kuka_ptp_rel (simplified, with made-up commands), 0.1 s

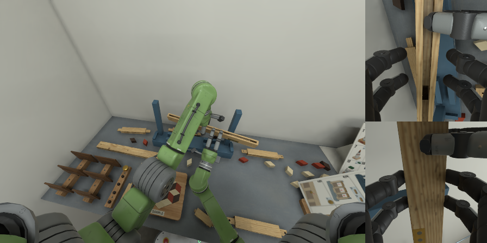R joints -28 -17 5 109 -99 -63 117, 516 -171 227, 82 -38 43, -39 17 90, 39, tips 18 -28 146, 18 26 146, -18 27 146, -18 -28 146. L joints -34 16 77 32 49 -137 60, 552 -104 237, 27 -13 -95, -87 40 -30, 46, tips 18 31 146, 18 -31 147, -18 -31 147, -18 31 146. Torso joints 724. Base. Head 0 45. Camera 115 -1 714, 71 0 -71, 0 -100 0

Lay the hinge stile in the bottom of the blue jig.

R: GRIP(24.2)
L: PTP_REL {A1 0.04, A2 -0.19, A3 0.18, A4 0.05, A5 0.06, A6 -0.07, A7 0.02}
L: GRIP(46.4)
